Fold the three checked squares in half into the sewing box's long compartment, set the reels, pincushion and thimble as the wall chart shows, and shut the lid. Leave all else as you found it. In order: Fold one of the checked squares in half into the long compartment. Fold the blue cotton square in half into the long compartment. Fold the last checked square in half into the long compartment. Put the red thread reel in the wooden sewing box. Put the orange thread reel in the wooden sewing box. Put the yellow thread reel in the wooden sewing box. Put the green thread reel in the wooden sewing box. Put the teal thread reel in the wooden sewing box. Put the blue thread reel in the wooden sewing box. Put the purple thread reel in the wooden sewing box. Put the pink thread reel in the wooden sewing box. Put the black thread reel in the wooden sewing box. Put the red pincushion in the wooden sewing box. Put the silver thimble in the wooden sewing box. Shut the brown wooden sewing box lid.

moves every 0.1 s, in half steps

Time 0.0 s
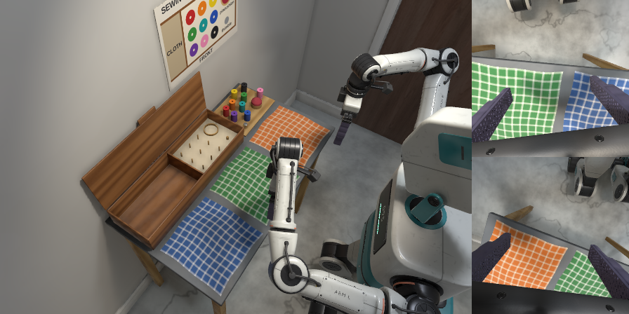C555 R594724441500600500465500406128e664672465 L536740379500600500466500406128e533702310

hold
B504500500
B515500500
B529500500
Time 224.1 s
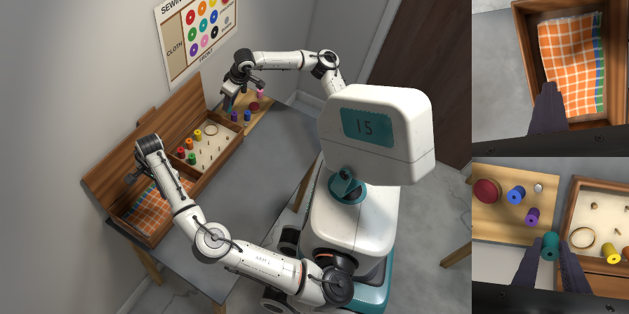C555 R494745484479597515444501417028e580695490 L445746386500600500417500556000e487694326

R453500424
R454498430
R457500432
R459500436
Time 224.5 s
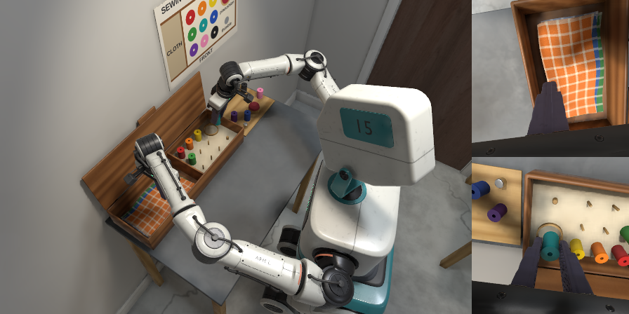C555 R485745469479597515444501417028e567691484 L445746386500600500417500556000e487694326

R461500440
R463500444
R467500446
R471500451
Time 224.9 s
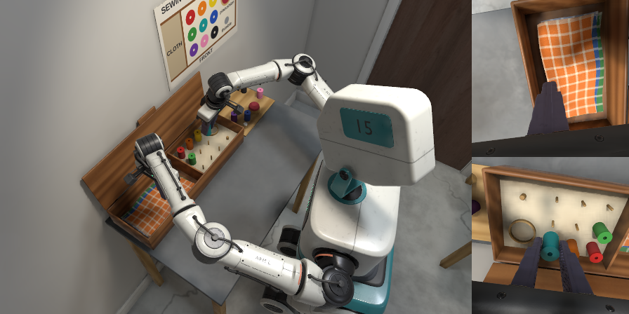C555 R476745455479597515444501417028e557690477 L445746386500600500417500556000e487694326

R472502456
R475506461
R481516470e481498482
R486524481
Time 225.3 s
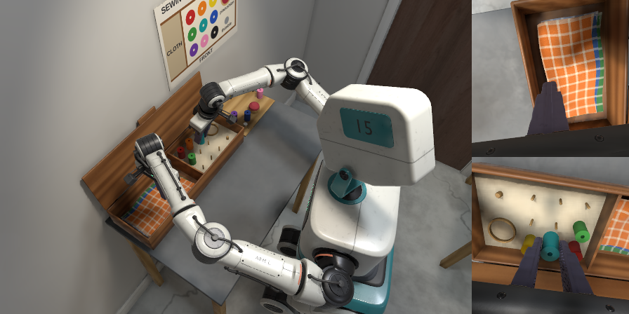C555 R471746447479597515444500417028e550690471 L445746386500600500417500556000e487694326

R492528490
R498528496
R500524500
R502518501
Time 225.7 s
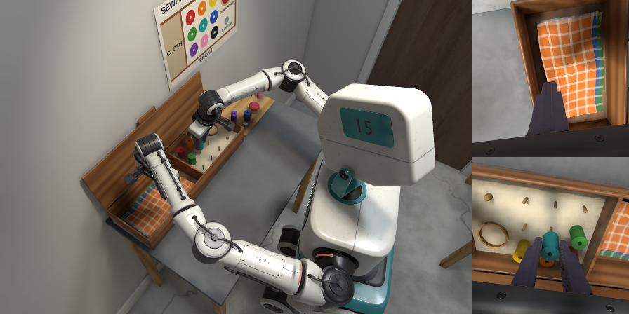C555 R469752445479597515444500417028e549692471 L445746386500600500417500556000e487694326

R500514500
R500510500
R500506500
hold
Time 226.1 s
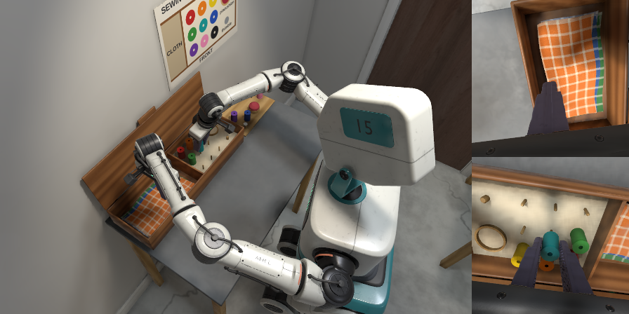C555 R469755445479597515444500417028e549693471 L445746386500600500417500556000e487694326

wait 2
R499502502
R499504502
R500506500
R500508500
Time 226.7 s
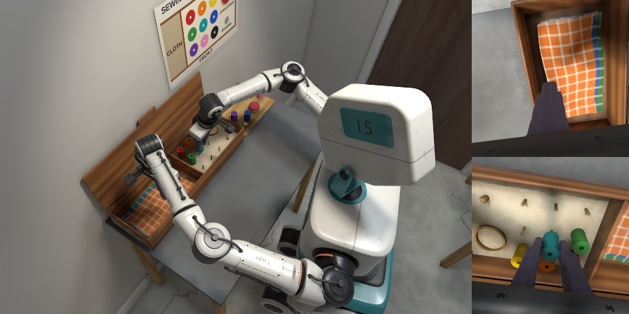C555 R469755445479597515444500417028e549693472 L445746386500600500417500556000e487694326

R500510500
R500510500
R500510500
R500510500
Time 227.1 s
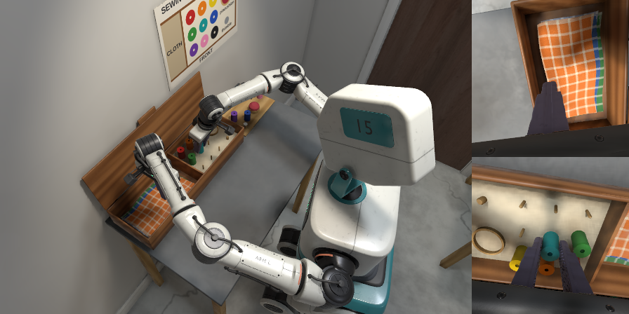C555 R469758445479597515444500417028e549694472 L445746386500600500417500556000e487694326

R500510500
R500510500
R500508500
R500506500
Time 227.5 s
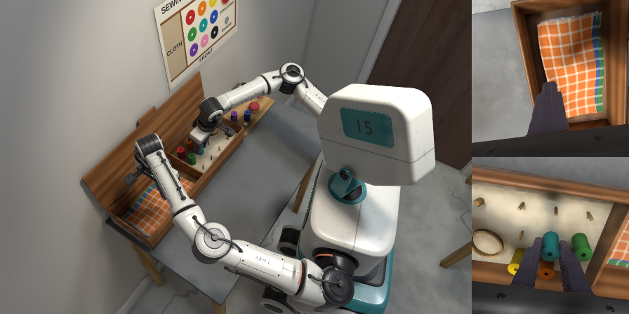C555 R469760445479597515444500417028e549695472 L445746386500600500417500556000e487694326

R500506500
R501506498
R501504498
R500504500
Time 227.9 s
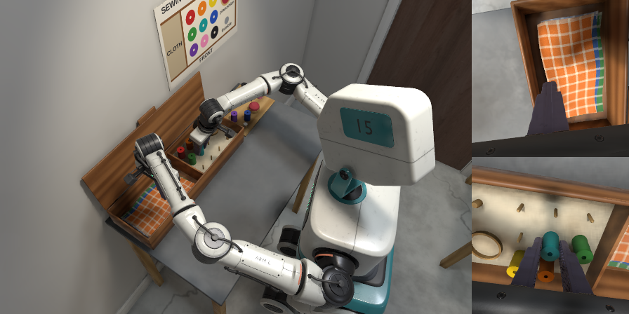C555 R469761445479597515444500417028e549696472 L445746386500600500417500556000e487694326

hold
hold
hold
R500500500500500500507
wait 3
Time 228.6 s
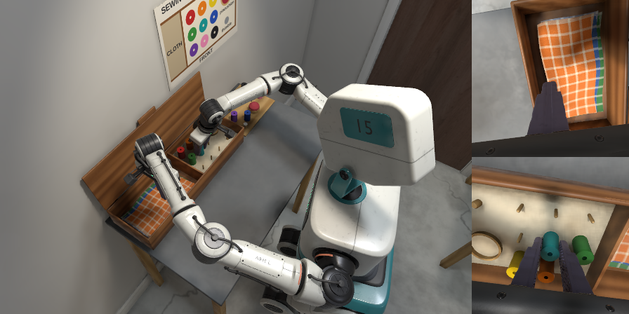C555 R469762445479597515444500417028e549696472 L445746386500600500417500556000e487694326

hold
hold
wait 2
R500492500
R500484500
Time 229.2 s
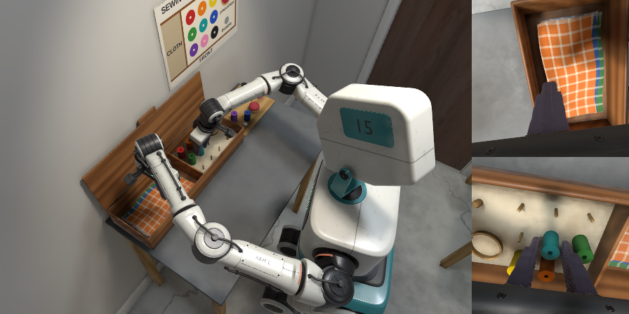C555 R469760445479597515444500417035e549696472 L445746386500600500417500556000e487694326

R500474500
R500466500
R502456501
R505452506
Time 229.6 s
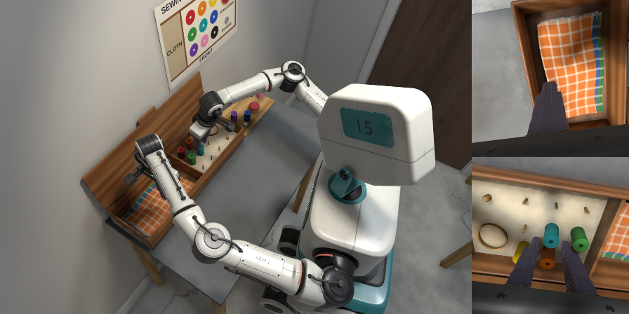C555 R469752445479597515444500417035e549693472 L445746386500600500417500556000e487694326

R522458525
R538474543
R551488559
R560496568
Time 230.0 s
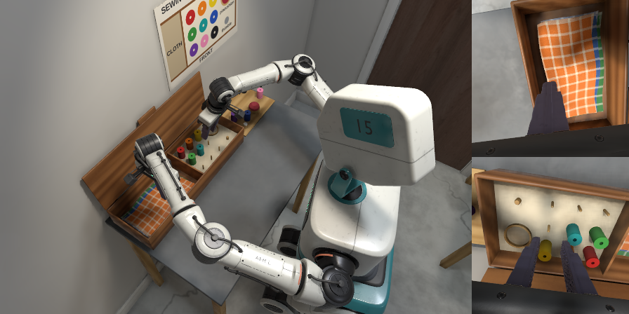C555 R479747455478597515444500417035e558691478 L445746386500600500417500556000e487694326

R565500571e574506548
R567500572e577506543
R565500571
R562500572
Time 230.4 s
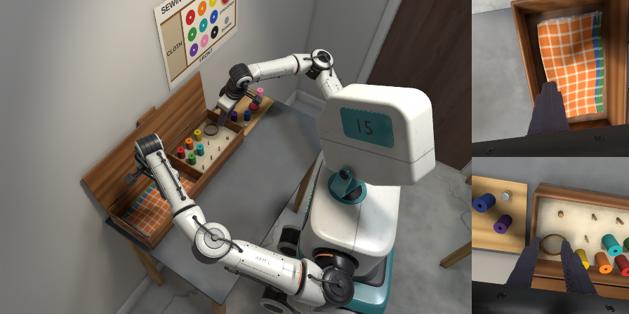C555 R492747469478596514444500417035e575693488 L445746386500600500417500556000e487694326

R560500568
R556500563
R551500557
R549502553
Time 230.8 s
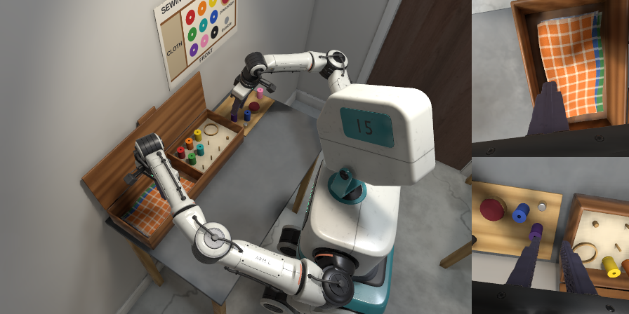C555 R506747485478597514444500417035e590698493 L445746386500600500417500556000e487694326

R544504549
R540508544
R531518536
R524528529
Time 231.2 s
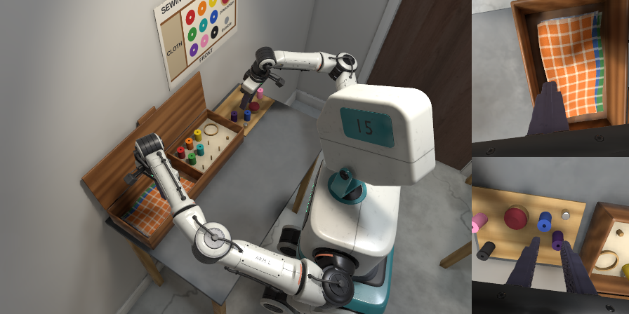C555 R514750494478597514444500417035e600702495 L445746386500600500417500556000e487694326

R516532518
R509534508
R505530503
R502526501
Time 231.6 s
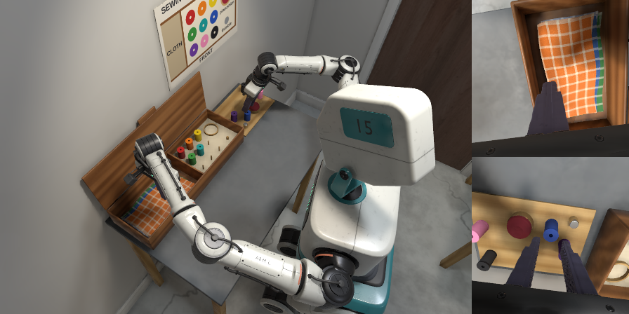C555 R516757496479597514444500417035e604705495 L445746386500600500417500556000e487694326

R500518500
R500512500
R500506500
hold
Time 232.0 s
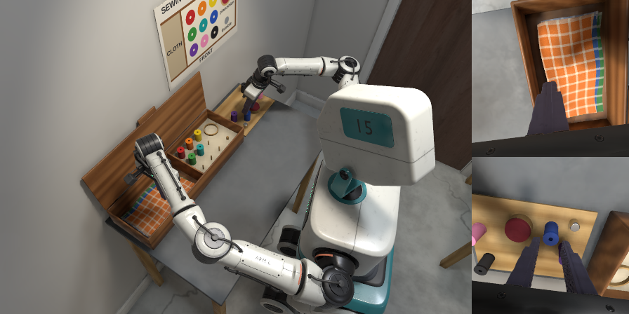C555 R516759496479597514444500417035e604706495 L445746386500600500417500556000e487694326

hold
R500506500
R500512500
R500518500
R500522500
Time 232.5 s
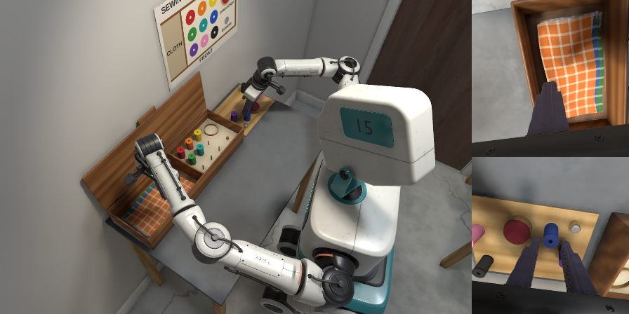C555 R516762496479597515444500417035e604706495 L445746386500600500417500556000e487694326

R500524500
R500524500e503498499
R500522500
R500518500
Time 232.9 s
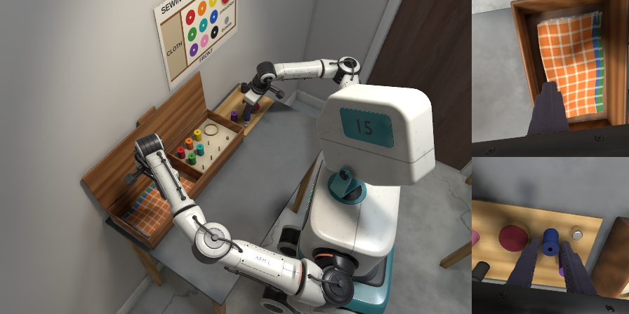C555 R516766496479597514444500417035e605706495 L445746386500600500417500556000e487694326

R500514500
R500510500
R500506500
hold
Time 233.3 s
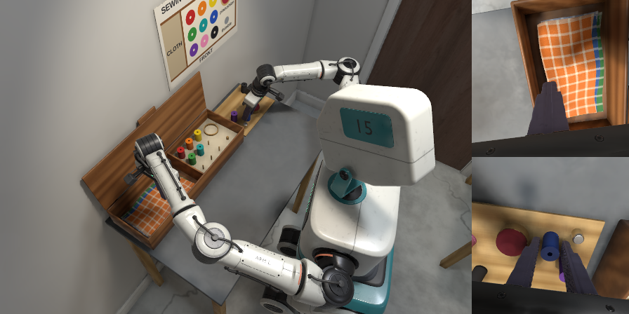C555 R516769496479597514444500417035e605707495 L445746386500600500417500556000e487694326

hold
R500500500500500500497
hold
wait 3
R500500500500500500497
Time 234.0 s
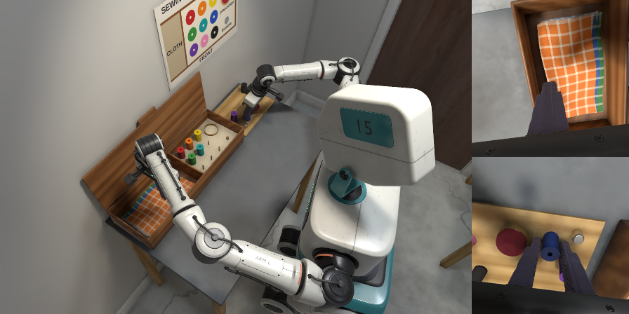C555 R516769496479597514444500417032e605707495 L445746386500600500417500556000e487694326

hold
R500500500500500500497
hold
R500500500500500500497
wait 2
R500494500
R500486500
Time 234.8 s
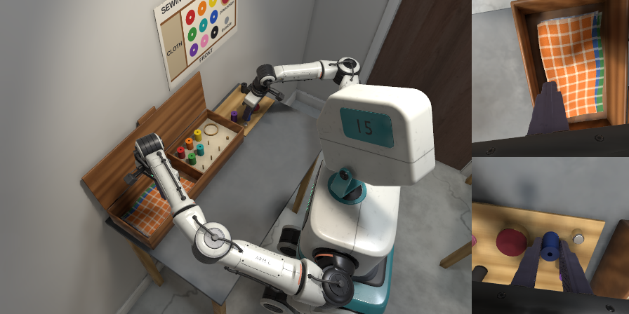C555 R516769496479597514444500417028e605707495 L445746386500600500417500556000e487694326

R498476499
R500470500
R500462500
R500456500
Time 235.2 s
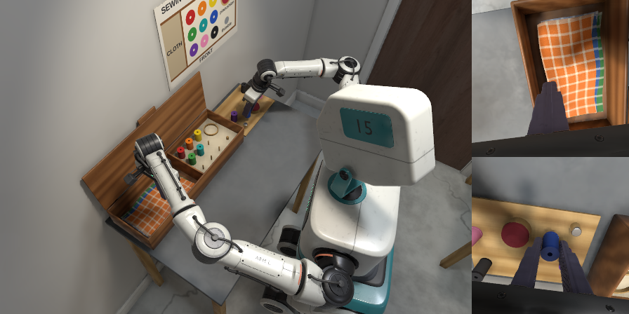C555 R516762496479597515444500417028e604706495 L445746386500600500417500556000e487694326

R498448499
R496440495
R484440482
R468446469
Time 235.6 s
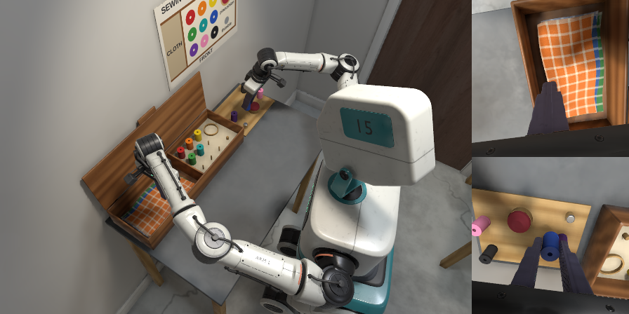C555 R514750494479597514444500417028e601702495 L445746386500600500417500556000e487694326

R453466451e445468492
R441484441e436470488
R438496435e435474485
R439500437
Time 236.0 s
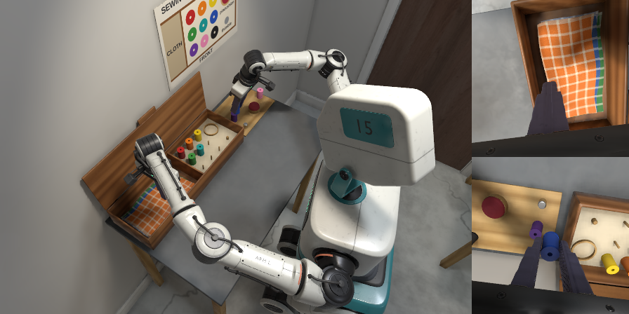C555 R504745484479597515444500417028e587696492 L445746386500600500417500556000e487694326

R444500440
R446500444
R448500448
R452500450
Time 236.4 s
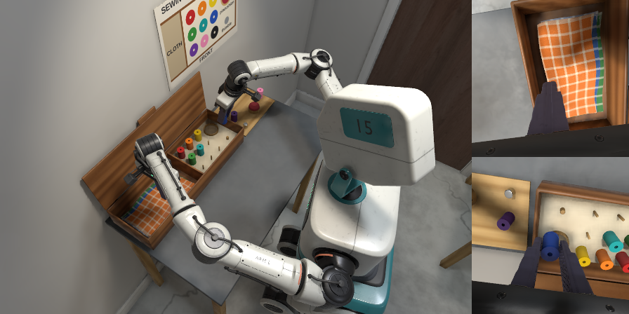C555 R490745469479597515444501417028e573692487 L445746386500600500417500556000e487694326

R456500455
R461500458
R464502461
R468506466e470490477
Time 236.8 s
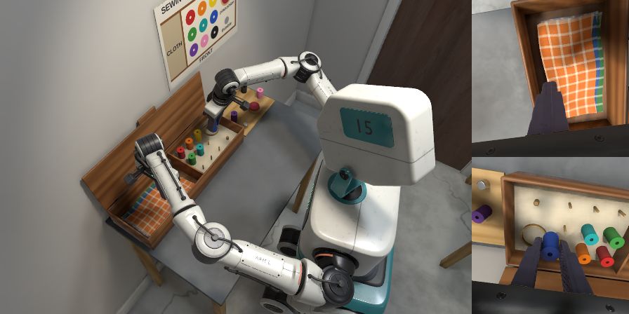C555 R482745461479597515444501417028e562691481 L445746386500600500417500556000e487694326

R475516476
R482524483
R491528492
R497528498
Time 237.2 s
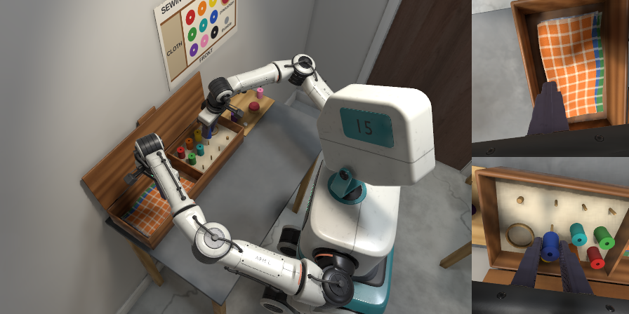C555 R477750456479597515444500417028e558691478 L445746386500600500417500556000e487694326

R500524500
R500520500
R500514500
R500510500
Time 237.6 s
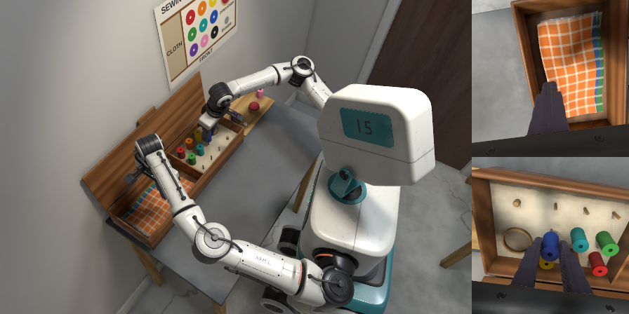C555 R476754455479597515444500417028e558693479 L445746386500600500417500556000e487694326

hold
hold
hold
R500502500
hold
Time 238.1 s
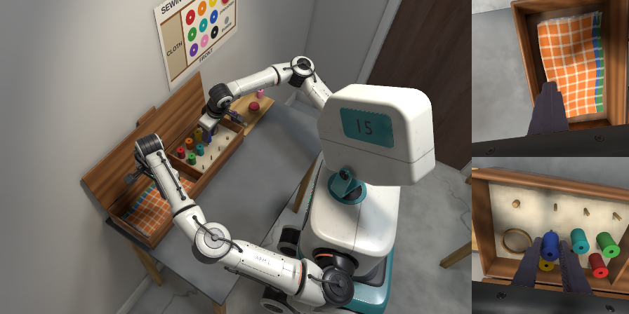C555 R476755455479597515444500417028e558694479 L445746386500600500417500556000e487694326

R500504500
R500506500
R500510500
R500510500
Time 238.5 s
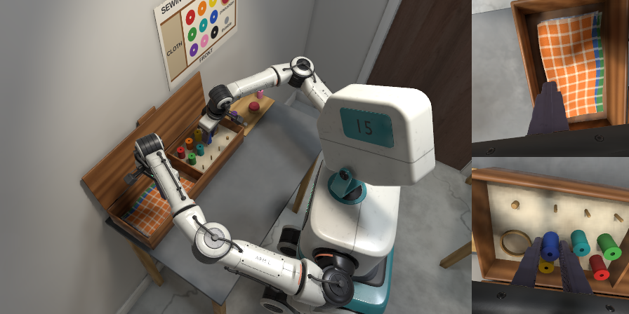C555 R476756455479597515444500417028e558694479 L445746386500600500417500556000e487694326

R500510500
R500510500
R500510500
R500508500
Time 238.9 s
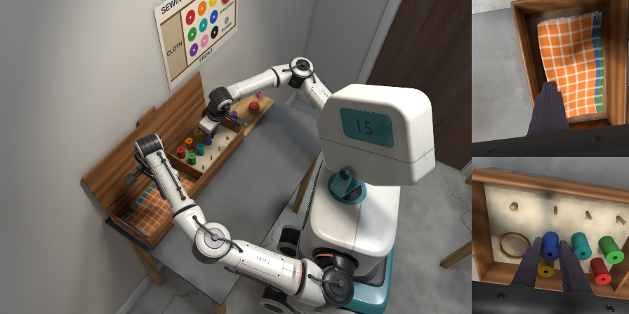C555 R476759455479597515444500417028e558695479 L445746386500600500417500556000e487694326

R500508500
R500508500
R500508500
R500506500
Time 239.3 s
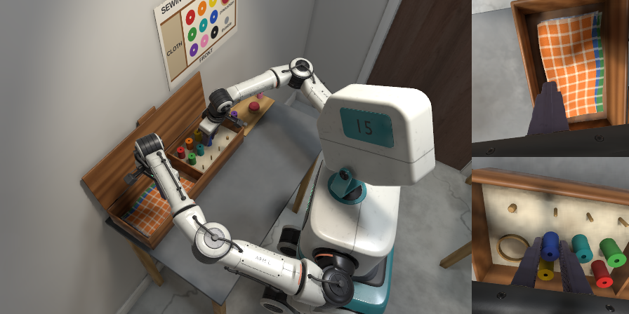C555 R476760455479597515444500417028e558696480 L445746386500600500417500556000e487694326

R500506500
R500506500
hold
R500502500
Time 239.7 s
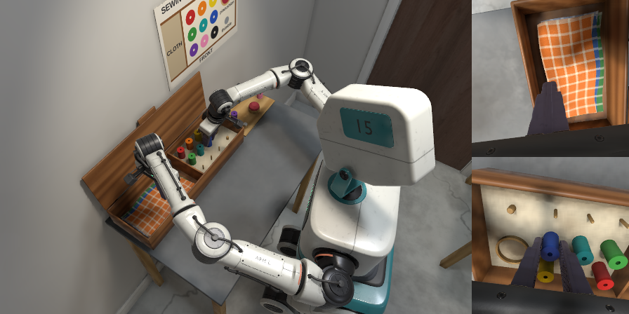C555 R476762455479597515444500417028e558696480 L445746386500600500417500556000e487694326

hold
hold
hold
R500500500500500500507
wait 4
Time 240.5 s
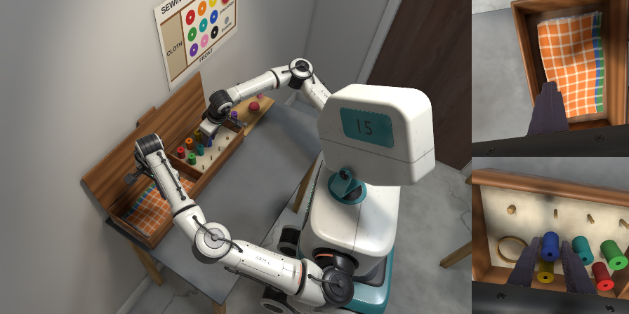C555 R476762455479597515444500417035e558697480 L445746386500600500417500556000e487694326

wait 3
R500492500
R500484500
R500474500
R500466500
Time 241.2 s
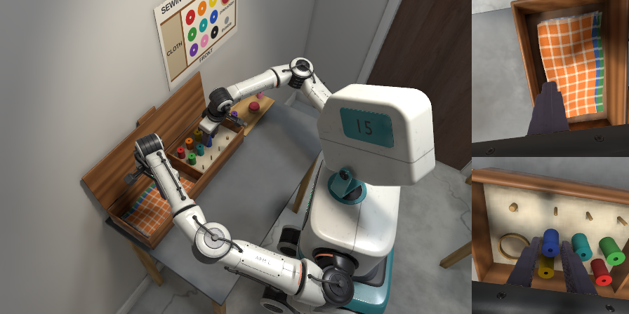C555 R476758455479597515444500417035e558695479 L445746386500600500417500556000e487694326

R502456501
R504452508
R516460526
R531470548
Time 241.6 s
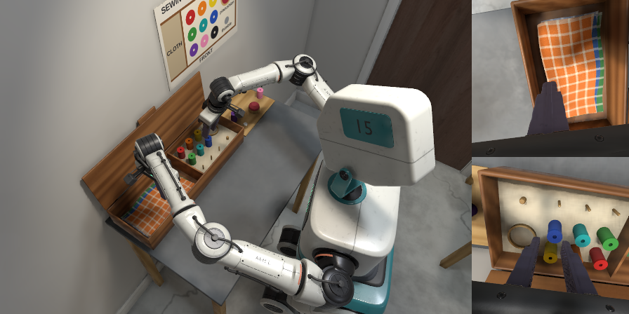C555 R478749458479597515444500417035e560692480 L445746386500600500417500556000e487694326

R541486564
R545496572
R547500573e561508532
R546500570e560506526
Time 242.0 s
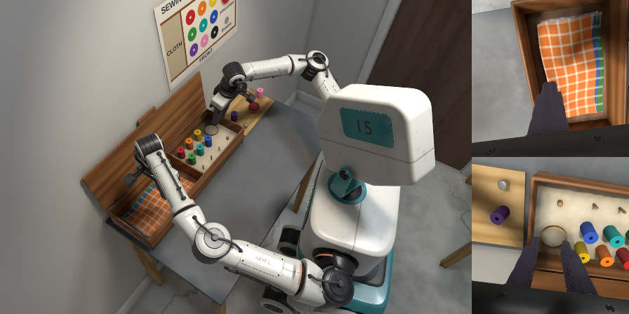C555 R488747473478597514444500417035e573693487 L445746386500600500417500556000e487694326

R543500565
R539502560
R535504555
R531508550
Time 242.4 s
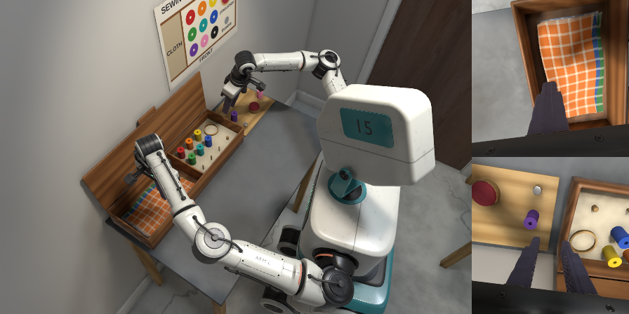C555 R497747487478597514444500417035e584696491 L445746386500600500417500556000e487694326

R525518541
R520528531
R513532521
R507532512
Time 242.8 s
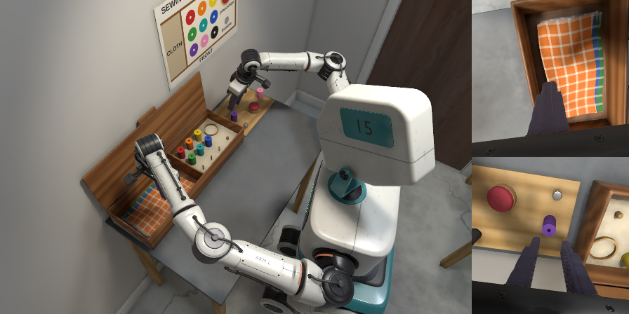C555 R501753494479597514444500417035e589700493 L445746386500600500417500556000e487694326

R504530505
R502526501
R500520500
R500514500
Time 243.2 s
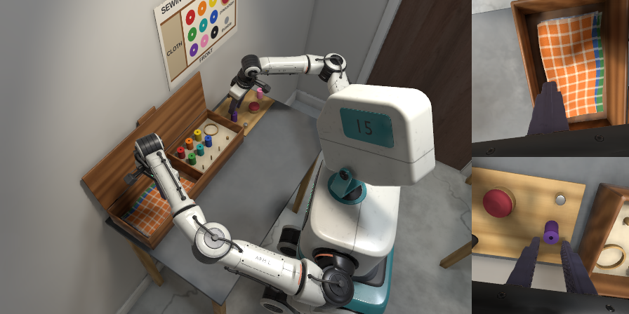C555 R502758495479597515444500417035e590702494 L445746386500600500417500556000e487694326

hold
hold
hold
R500504500
R500512500
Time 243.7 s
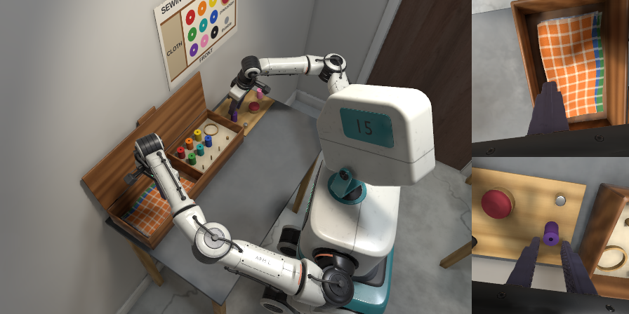C555 R502759495479597515444500417035e591702494 L445746386500600500417500556000e487694326

R500520500
R500522500
R500524500
R500524500
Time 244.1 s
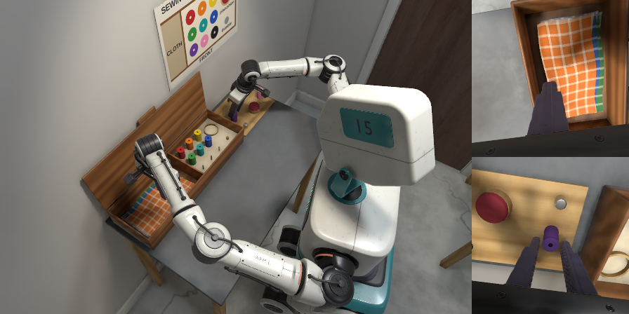C555 R502764495479597514444500417035e591704494 L445746386500600500417500556000e487694326

R500522500
R500518500
R500514500
R500510500
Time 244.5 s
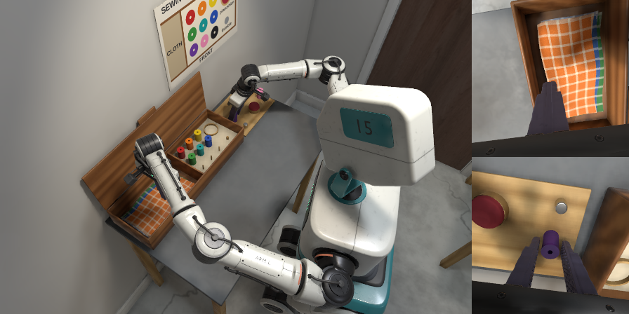C555 R502768495479597514444500417035e591705494 L445746386500600500417500556000e487694326

R500506500
hold
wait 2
R500500500500500500497
hold
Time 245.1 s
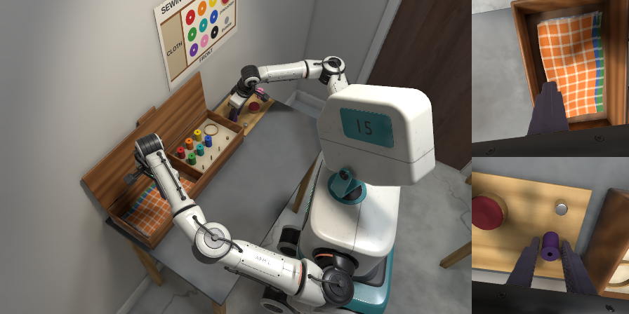C555 R502769495479597515444500417035e591705494 L445746386500600500417500556000e487694326

hold
hold
R500500500500500500497
hold
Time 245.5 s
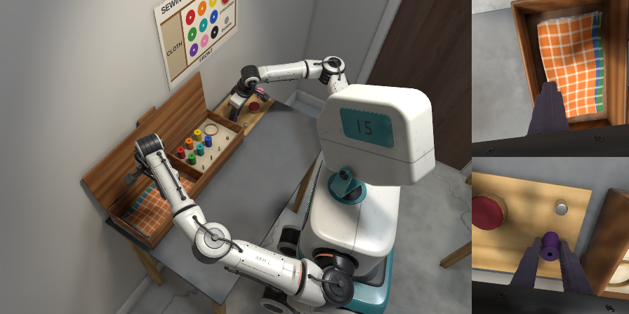C555 R502769495479597515444500417028e591705494 L445746386500600500417500556000e487694326

R500500500500500500497
hold
R500500500500500500497
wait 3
R500492500e503492499
R500484500e501486498
R498476499e503492499
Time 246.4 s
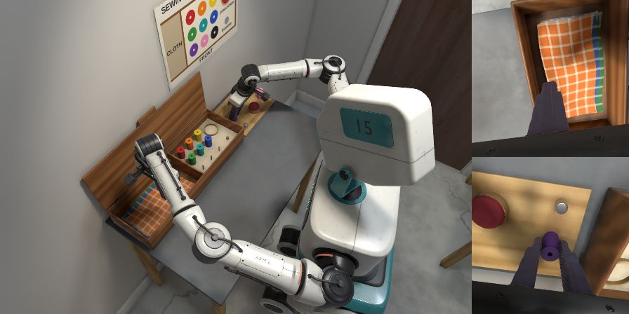C555 R502767495479597515444500417028e591704494 L445746386500600500417500556000e487694326

R500470500e503492499
R502460501500500500500
R498452499
R498444496
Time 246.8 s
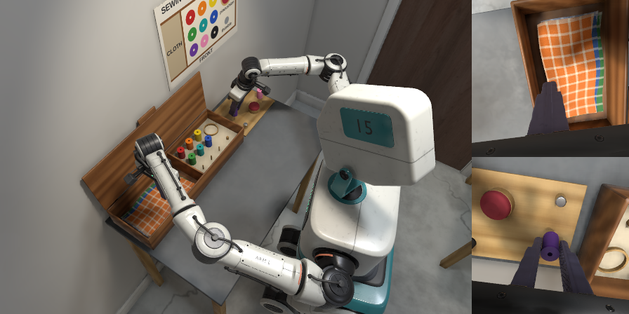C555 R502759495478597514444500417028e591702494 L445746386500600500417500556000e487694326

R497436491
R488440472
R477450448
R469470428
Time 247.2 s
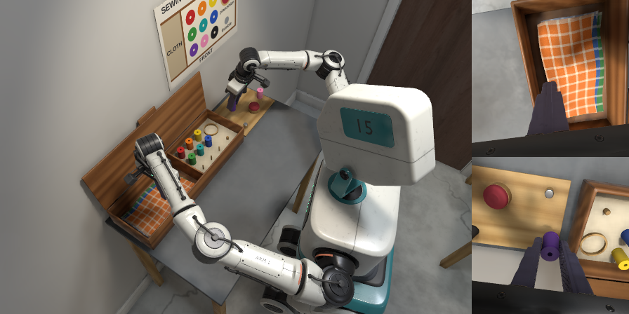C555 R499746488478597515444500417028e586697492 L445746386500600500417500556000e487694326

R464490415
R463500409e445478477
R463500409e446474473
R464500410
